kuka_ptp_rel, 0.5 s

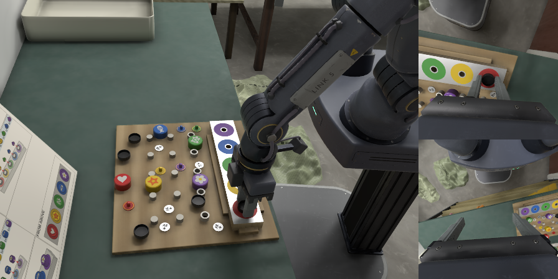R joints -14 7 28 107 -18 81 46, 312 -84 305, 0 0 -100, 0 100 0, 110. L joints 17 26 -12 112 -22 34 5, 379 382 46, 0 0 -100, -26 96 0, 29. Torso joints 528. Base. Camera 491 890 679, -4 -74 -67, -100 -2 7

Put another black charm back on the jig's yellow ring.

R: PTP_REL {A1 0.00, A2 -0.05, A3 0.01, A4 0.05, A5 0.02, A6 -0.01, A7 0.00}
L: PTP_REL {A1 -0.49, A2 -2.28, A3 0.25, A4 -0.12, A5 0.28, A6 2.49, A7 -0.36}
L: GRIP(44.4)
